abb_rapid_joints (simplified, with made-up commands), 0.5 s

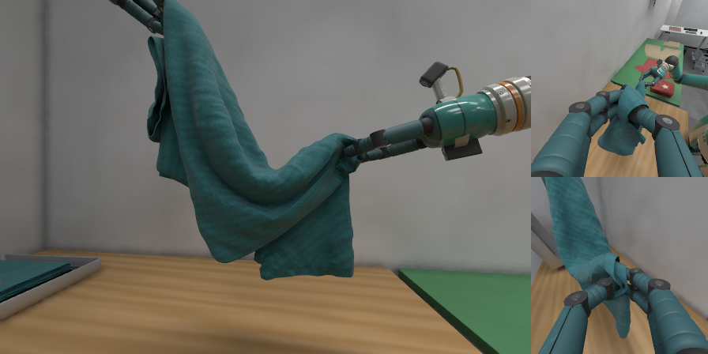R joints 20 53 17 130 81 -58 87, 456 -235 360, 72 65 -23, 67 -74 1, 0, tips 0 -6 146, 12 5 148, -12 3 146. L joints 104 45 -35 52 -60 87 -130, 549 53 588, 10 -88 -47, -100 -9 -3, 0, tips 0 12 146, 12 -4 148, -12 -6 148. Torso joints 487. Base. Head -14 0. Camera 195 -22 318, 97 -24 0, -24 -97 0
T_ROB_R: MoveAbsJ [19.9,53.4,17.4,130.0,80.7,-58.5,86.8], v10, fine, tool0;
T_ROB_R: g_MoveTo 0.0;
T_ROB_R: Set_thumb [0.0,-6.2,145.8];
T_ROB_R: Set_index [11.5,4.8,148.0];
T_ROB_R: Set_middle [-11.5,3.4,146.0];
T_ROB_L: MoveAbsJ [104.3,45.4,-34.5,52.1,-59.6,87.3,-130.0], v10, fine, tool0;
T_ROB_L: g_MoveTo 0.2;
T_ROB_L: Set_thumb [0.0,12.0,146.4];
T_ROB_L: Set_index [11.5,-4.5,147.9];
T_ROB_L: Set_middle [-11.5,-6.2,147.6];
Set_torso [487.3];
Set_base [0.0,0.0,0.0];
Set_head [-14.0,-0.1];

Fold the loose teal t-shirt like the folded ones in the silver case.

T_ROB_R: MoveAbsJ [15.9,45.4,8.5,128.9,73.6,-51.6,79.1], v150, fine, tool0;
T_ROB_R: Set_thumb [0.0,25.4,124.5];
T_ROB_R: Set_index [11.5,-22.8,131.3];
T_ROB_R: Set_middle [-11.5,-19.9,132.3];
T_ROB_L: MoveAbsJ [112.4,41.6,-37.7,48.8,-62.1,89.1,-125.1], v150, fine, tool0;
T_ROB_L: g_MoveTo 0.0;
T_ROB_L: Set_thumb [0.0,-21.2,125.6];
T_ROB_L: Set_index [11.5,22.6,132.1];
T_ROB_L: Set_middle [-11.5,19.8,132.7];
Set_base [0.1,0.2,0.0];
Set_head [-13.9,-0.1];
